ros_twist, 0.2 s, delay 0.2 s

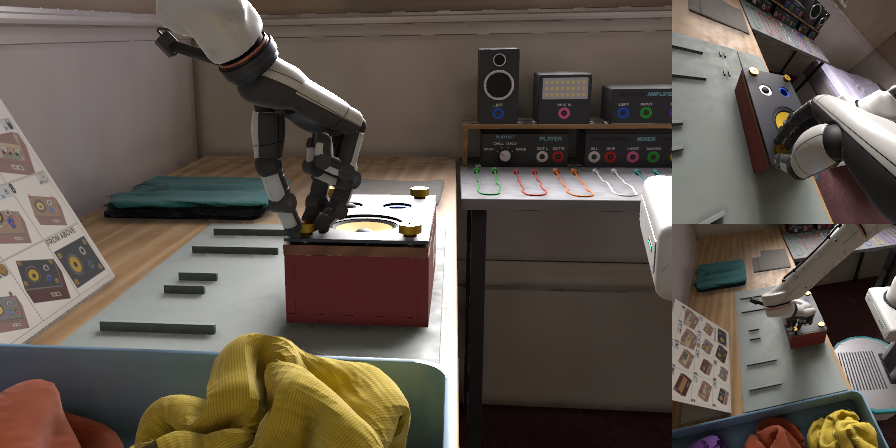R 575 109 136, 1 0 -100, -58 -81 0, 14, tips 19 49 176, 34 84 178, 9 86 178, -15 61 80, -31 59 72. Base. Camera 257 999 347, 29 -93 -23, -96 -29 -2

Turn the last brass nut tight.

twist: {linear: {x: 0.000, y: -0.002, z: 0.000}, angular: {x: 0.00, y: -0.03, z: -0.37}}
gripper: {position: 0.000}
thumb: {thumb_x: 0.006, thumb_y: -0.001, thumb_z: 0.000}
index: {index_x: 0.000, index_y: 0.000, index_z: 0.000}
middle: {middle_x: 0.000, middle_y: 0.000, middle_z: 0.000}
ring: {ring_x: 0.000, ring_y: 0.000, ring_z: 0.000}
little: {little_x: 0.000, little_y: 0.000, little_z: 0.000}
cmd_vel: {linear: {x: 0.000, y: 0.000}, angular: {z: 0.00}}
